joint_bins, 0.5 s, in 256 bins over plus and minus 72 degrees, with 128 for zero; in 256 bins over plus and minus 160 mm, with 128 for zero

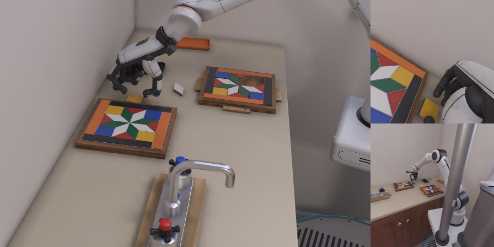R joints -22 35 84 -23 29 15, 758 274 24, 0 0 -100, 98 18 0, 27, tips 23 33 155, 23 100 156, 8 62 106, -14 58 94, -30 56 85. Torso joints 495. Base. Camera 167 1438 768, 29 -79 -54, -92 -39 7

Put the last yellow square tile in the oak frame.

128 131 129 127 124 131 51 128 128 128 128 128 128 128 128 128 128 128 128 128 128 128 128 128 128 128
